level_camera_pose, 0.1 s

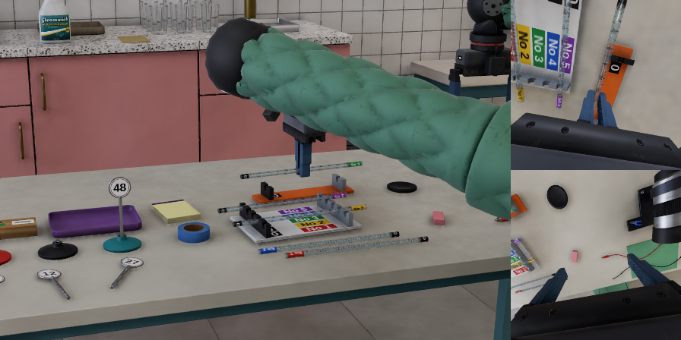R 452 364 1655, 0 100 0, 97 0 23, 110. L 101 505 1709, 0 100 1, -37 -1 93, 8. Camera 574, 0 28 96, 100 0 0
R613591664500600500597500523110 L525626677500600501463499593008

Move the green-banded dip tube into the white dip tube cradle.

L524625664500600500463500593000
